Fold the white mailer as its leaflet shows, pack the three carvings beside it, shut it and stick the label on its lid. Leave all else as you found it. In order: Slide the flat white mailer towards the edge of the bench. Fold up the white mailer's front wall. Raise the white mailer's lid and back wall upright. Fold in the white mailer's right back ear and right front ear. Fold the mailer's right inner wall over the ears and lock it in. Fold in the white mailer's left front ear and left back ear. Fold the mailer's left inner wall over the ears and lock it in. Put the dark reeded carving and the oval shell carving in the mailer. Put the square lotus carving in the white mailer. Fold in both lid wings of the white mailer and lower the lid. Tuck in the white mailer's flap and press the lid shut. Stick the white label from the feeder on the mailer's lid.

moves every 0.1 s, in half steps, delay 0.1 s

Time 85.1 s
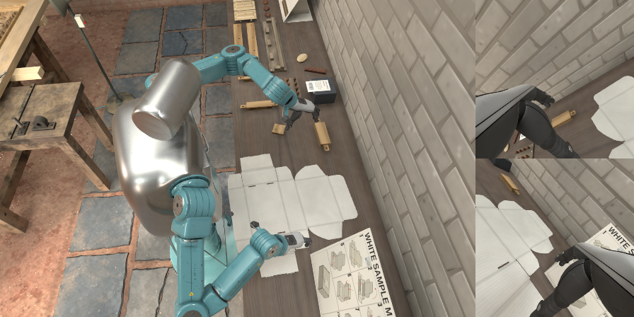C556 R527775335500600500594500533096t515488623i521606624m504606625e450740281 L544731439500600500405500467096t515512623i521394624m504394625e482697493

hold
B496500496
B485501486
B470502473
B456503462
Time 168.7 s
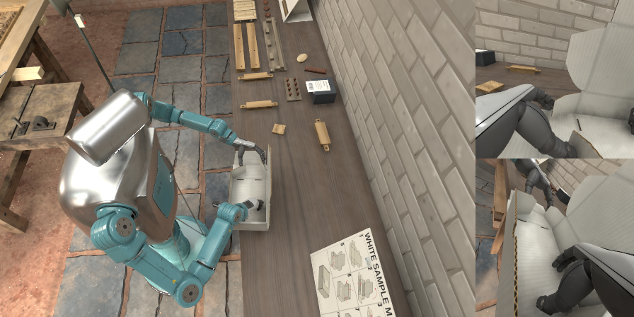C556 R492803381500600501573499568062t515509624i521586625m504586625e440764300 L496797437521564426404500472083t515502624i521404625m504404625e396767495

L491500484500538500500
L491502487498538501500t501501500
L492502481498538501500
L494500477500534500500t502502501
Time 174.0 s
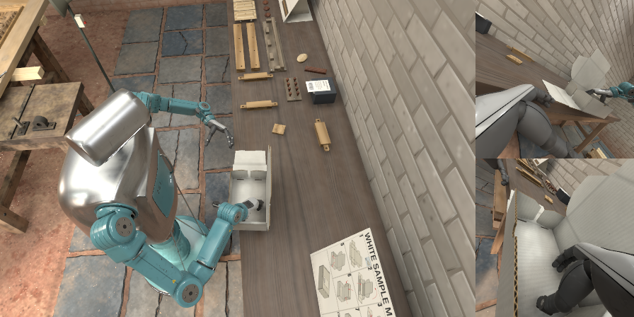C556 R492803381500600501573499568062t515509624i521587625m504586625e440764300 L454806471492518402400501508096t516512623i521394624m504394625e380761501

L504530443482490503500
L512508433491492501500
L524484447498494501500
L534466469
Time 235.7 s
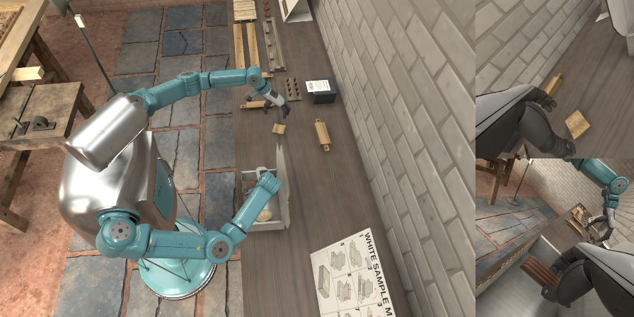C556 R505793407500600500494500600027t515526624i521568626m505568625e465747329 L525779495500600501404500529074t515498625i521409626m504409625e431733501

R501532502
R500526500
R500520500
R500512500
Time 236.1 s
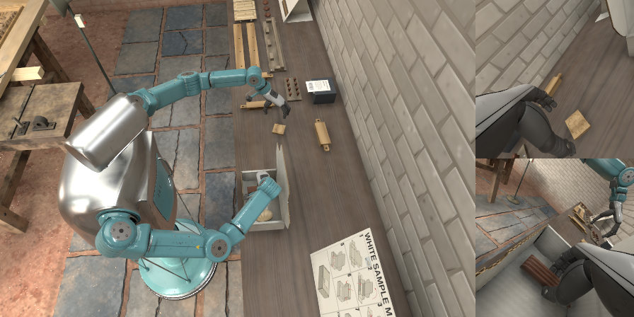C556 R506800407500600500494500600027t515526624i521568626m505568625e463749330 L525779495500600501404500529074t515498625i521409626m504409625e431733501

R500506500
hold
hold
hold
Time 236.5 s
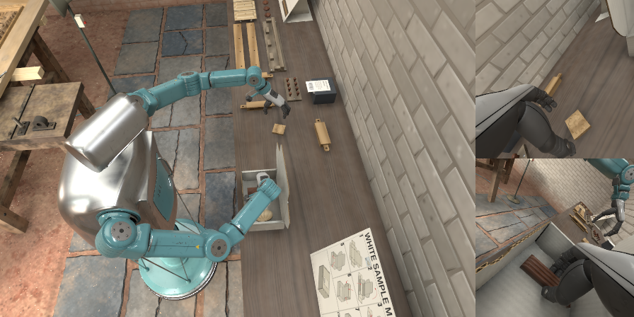C556 R506802407500600500494500600027t515526624i521568626m505568625e463750331 L525779495500600501404500529074t515498625i521409626m504409625e431733501

Rt500508498i500494498m500498499
Rt500499500i500499500m500499500
Ri500501500m500501500
Rt500499500i500502500m500502500
Rt500499500i500503500m500503500
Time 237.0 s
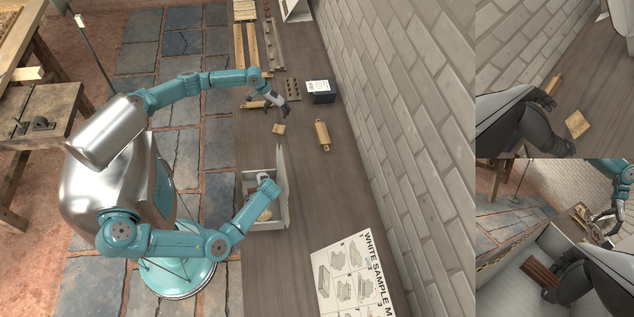C556 R506802407500600500494500600030t515524624i521569626m505569625e463750331 L525779495500600501404500529074t515498625i521409626m504409625e431733501

Rt500498500i500503500m500503500
Rt500496500i500505500m500505500
hold
Ri500502500
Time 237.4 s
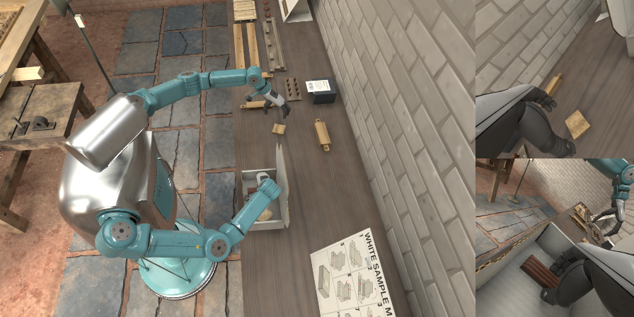C556 R506802407500600500494500600037t515521624i521573626m505573625e463750331 L525779495500600501404500529074t515498625i521409626m504409625e431733501

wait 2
Rm499500500
Rm499499500
hold
Rm500499500
L505518497
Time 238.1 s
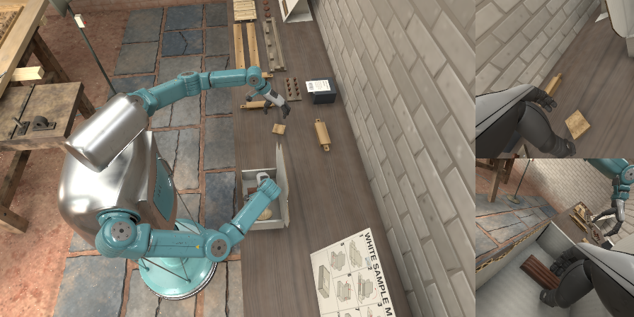C556 R506802407500600500494500600040t515520624i521574626m504575625e463750331 L525779495500600501404500529074t515498625i521409626m504409625e431733501

L514550492499500498500
L521576488
L524582488e527524466
L518574490500500500500
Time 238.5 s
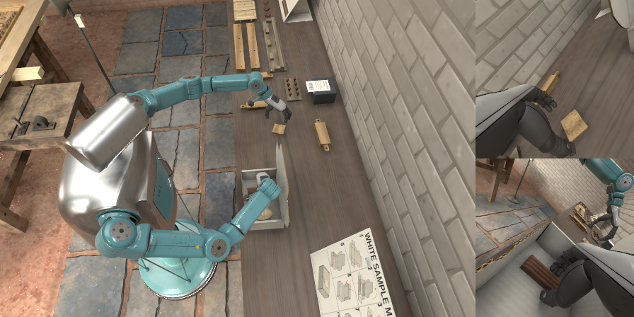C556 R506802407500600500494500600040t515520624i521574626m504574625e463750331 L527788493500600500404500529074t515498625i521409626m504409625e433737498

L511558495
L505544497
L503530500
L501518502
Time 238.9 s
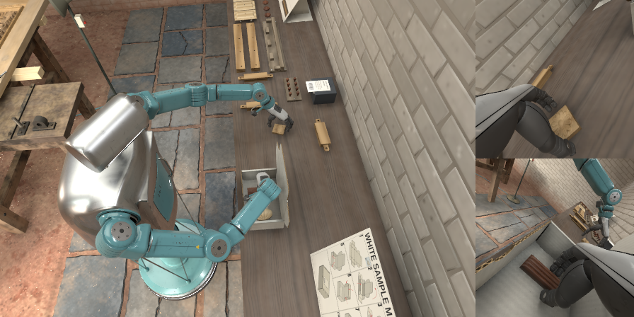C556 R506802407500600500494500600040t515520624i521574626m504574625e463750331 L530801492500600500404500529074t515498625i521409626m504409625e438740492

hold
hold
hold
Lt500496500i500504500m500506500
Lt500490500i500510500m500511500
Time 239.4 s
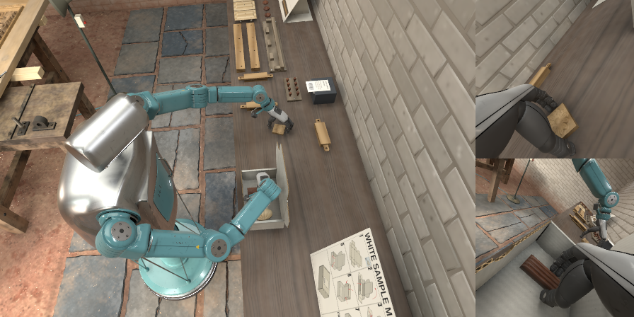C556 R506802407500600500494500600040t515520624i521574626m504574625e463750331 L530803492500600500404500529074t515498625i521409626m504409625e438741490

Lt500489500i500511500m500512500
Lt500490500i500511500m500512500
Lt500491500i500504500m500505500
Lt500501500i500500499m500501500
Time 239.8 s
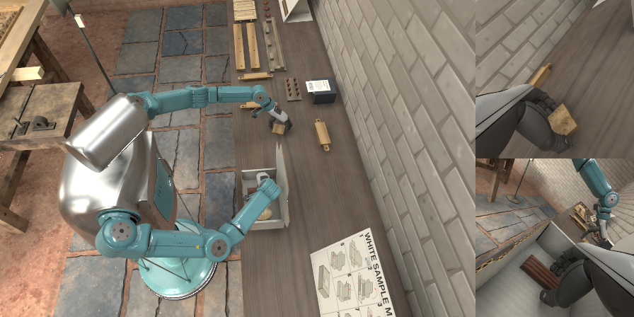C556 R506802407500600500494500600040t515520624i521574626m504574625e463750331 L530803492500600500404500529053t516489625i521420626m504421626e438741491

Lt500495499i500503499m500501499
Lt500489499i500508499m500504499
Lt500484498i500510499m500505498
hold
Lt501483498i499511499m500507499
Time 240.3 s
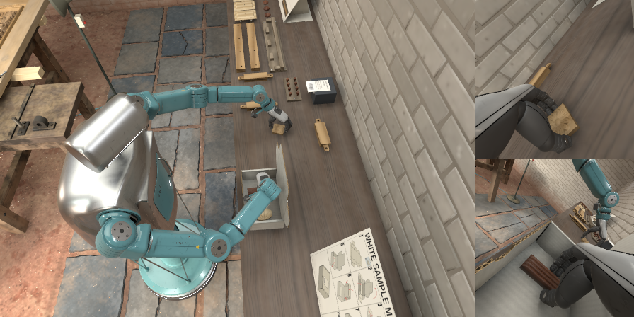C556 R506802407500600500494500600040t515520624i521574626m504574625e463750331 L530803492500600500404500529051t515488624i521421625m504421625e438741491

hold
L502500499
hold
hold
R500482500 L500480500
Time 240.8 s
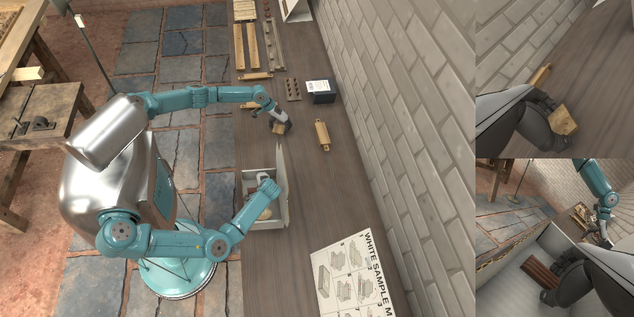C556 R506802407500600500494500600040t515520624i521574626m504574625e463750331 L530803492500600500404500529051t515488624i521422625m504422625e439741490

R498460501 L500458500
R493432500 L498434501
R484414499e520470476 L497422500
R467410499e517474471 L495414493
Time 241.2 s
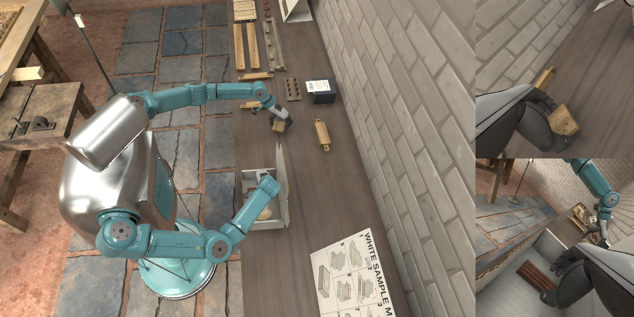C556 R505794407500600500495500600040t515520624i521574626m504574625e464748329 L530795492500600500404500529051t515488624i521422625m504422625e437739493

R452420495 L489418481498498501500
R441442483501506504500 L469442453498494501500
R445462467502514506500 L453470426500492500500
R466482445504522509500 L444486410500490500500
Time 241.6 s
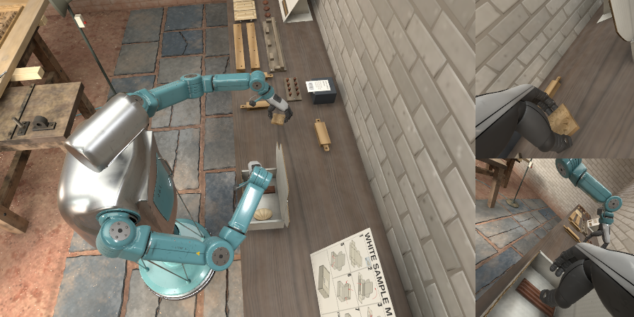C556 R496778406500600500496500600040t515520624i521574626m504574625e466745321 L527779487500600500404501527051t515488624i521422625m504422625e433734500

R490492426508530511500 L442488404498490501500e469500522
R501496418509536513500 L441490402498490501500
R504498419508536514500 L439490403498490501500
R502498420506536513500 L441490405498490501500
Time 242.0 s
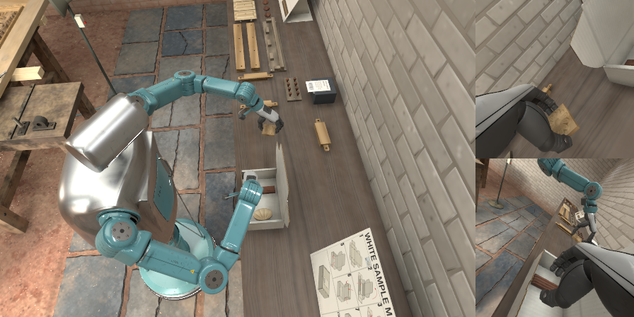C556 R492775392493600506517495598040t515520624i521574626m504574625e461749305 L515777468500600500402500520051t515488624i521422625m504422625e426734504

R502496420506536513500 L443490405498488501500
R504496419506536513500 L451494400500488500500
R503498417506536513500 L462496394500490500500
R501498418508536511500 L476500392500490503500
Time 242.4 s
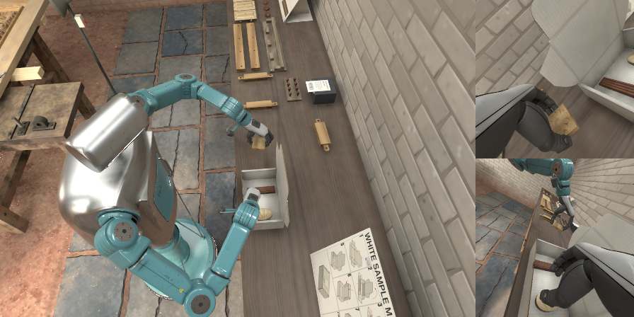C556 R492774376487598514543493590040t515520624i521574626m504574625e452750289 L503775447501600500401501512051t515488624i521422625m504422625e427738502

R501498418508534511500 L482502391500490503500
R504498419506534513500 L486504390500490500500
R503498417506536513500 L488506389500490500500e555522415
R501498418506536513500 L488506389500490500500e553518409
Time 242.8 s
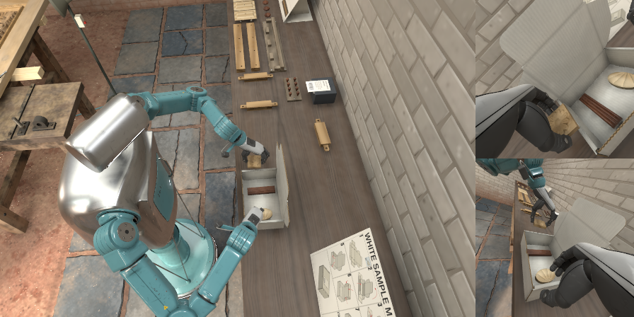C556 R492774359483596523565493576040t515520624i521574626m504574625e441748275 L498775425500600500400500504051t515488624i521422625m504422625e438745488

R501498418508536511500 L486504390500490500500e547516403
R501498418509536513500 L486506397500490500500e538514405
R500496420506536513500 L488504410500492500500
R500498424505534511500 L493502444
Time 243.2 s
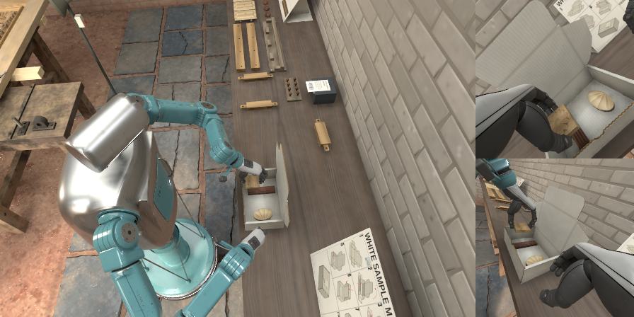C556 R492773342482593533583496555040t515520624i521574626m504574625e429741262 L496776402500600500400500497051t515488624i521422625m504422625e448749468

R501498436507528510500
R501498463505516507500
R501500487
hold
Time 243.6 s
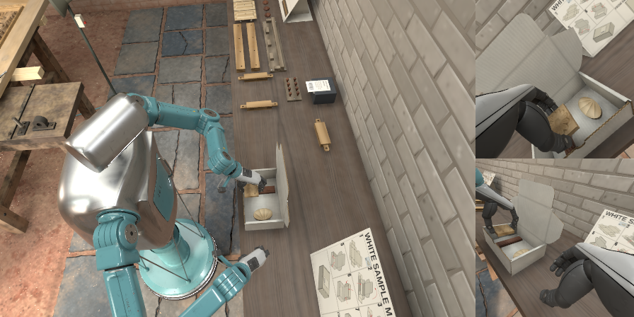C556 R492772329483590541593500538040t515520624i521574626m504574625e421732255 L495777395500600500400500495051t515488624i521422625m504422625e450749461

hold
R500500500 L517516500
L533532501
L533548501
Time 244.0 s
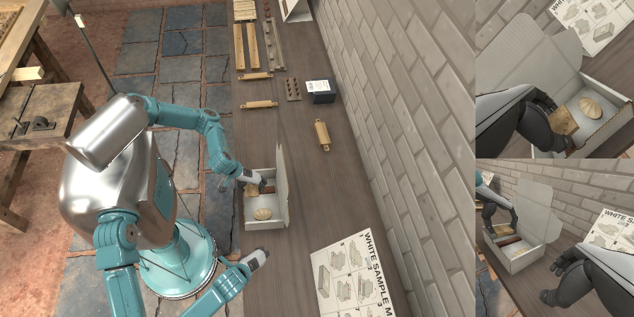C556 R492772329483590541593500538040t515520624i521574626m504574625e421732255 L496778395500600500400500495051t515488624i521422625m504422625e450749461

L526556502
L516564501
L508564501
L503556500
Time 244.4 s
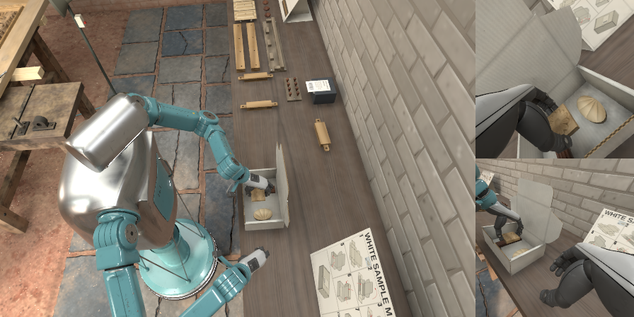C556 R492772329483590541593500538040t515520624i521574626m504574625e421732255 L502789395500600500400500495051t515488624i521422625m504422625e448753460

L503542500e493510500
L502534499e494506499
L500526500e494506499
L500518500
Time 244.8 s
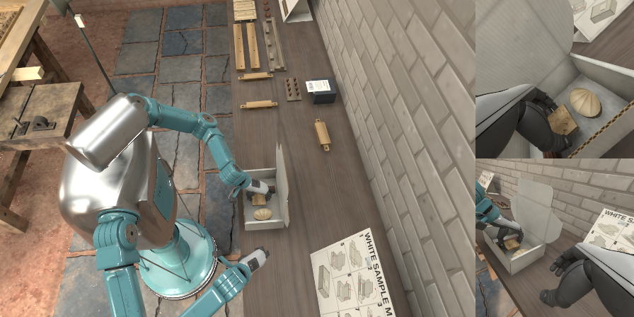C556 R492772329483590541593500538040t515520624i521574626m504574625e421732255 L502799395500600500400500495051t515488624i521422625m504422625e445755460

L500512500
hold
hold
hold
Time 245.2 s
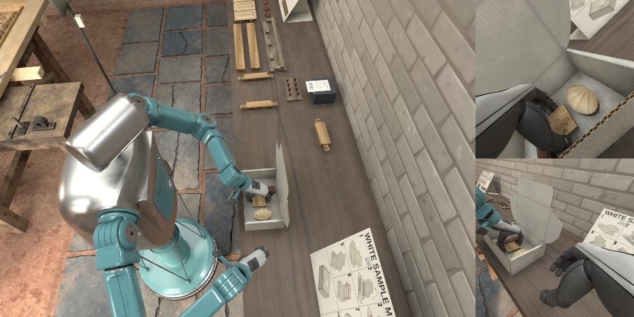C556 R492772329483590541593500538040t515520624i521574626m504574625e421732255 L502802395500600500400500495051t515488624i521422625m504422625e445756460

Lt501491499i500505499m500503499
Lt500499500i500501500m500501500
Lt500501500i500499500m500499500
Lt500501500i500498500m500498500
Lt500502500i500498500m500497500
Lt500502500i500497500m500497500
Lt500506500i500493500m500493500
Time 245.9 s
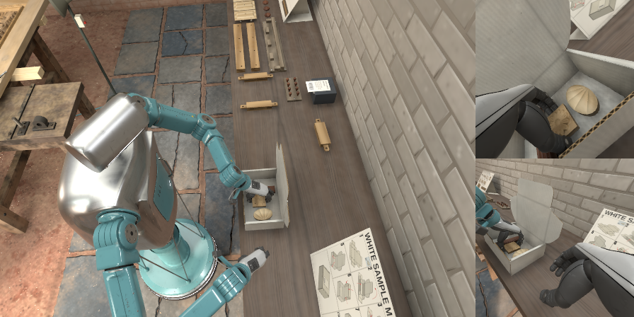C556 R492772329483590541593500538040t515520624i521574626m504574625e421732255 L502802395500600500400500495056t515490624i521419625m504419626e445756460

Lt500504500i500494500
Lt500502500
hold
hold
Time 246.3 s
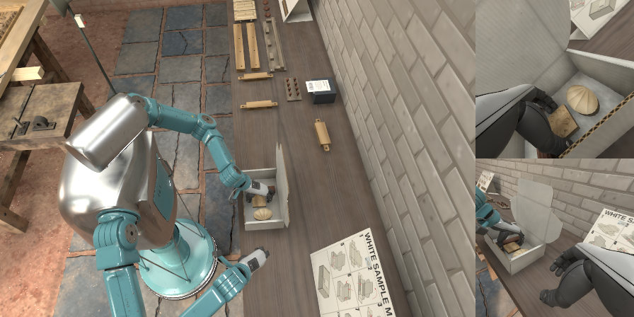C556 R492772329483590541593500538040t515520624i521574626m504574625e421732255 L502802395500600500400500495066t515494625i521413625m504412625e445756460

hold
R492496513498490494500t500496500i500504500m500504500 L501482502500498500500t500495500i500505500m501505500
R485494528499480488500 L503460500
R480492538500472486500t500496500 L504432499t500495500i500505500m500505500
R478492542498468484500 L503414500t500496500i500505500m500505500
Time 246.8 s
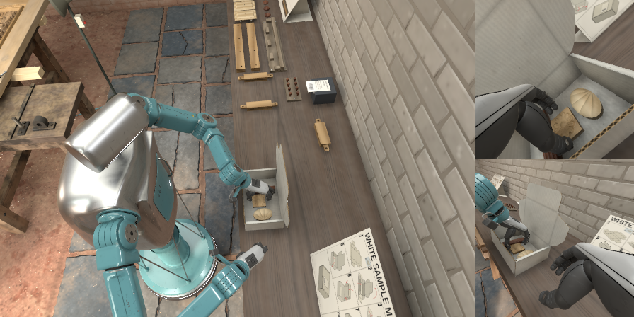C556 R490772332484591539589496546046t515517624i521578626m504578625e421732256 L502796395500600500400500494058t515490625i521417625m504417626e446755460

R478492542500466483500 L496418505502508499500t500496500m500505500e520466515
R478490542500466483500 L488436511500516497500t500496500e512470528
R481490543500468483500 L479460519501526494500t500497500i500503500
R484490540498468484500 L473476524501534494500t500499500i500501500
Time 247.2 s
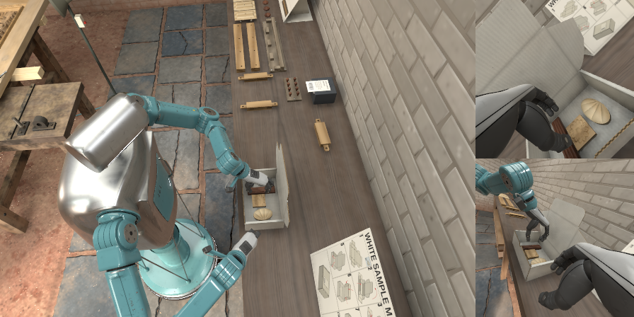C556 R486770341487593534574486566048t515515624i521578626m504578625e423736258 L501781397502600500400502502050t515486625i521421625m504422626e449749463

R498486538498468484500 L470484526501536494500t500499500
R514480534500468483500 L468486525501536494500i500499500
R525478532500468483500 L468486525500536493500
R526478530498466484500 L470486526500536493500
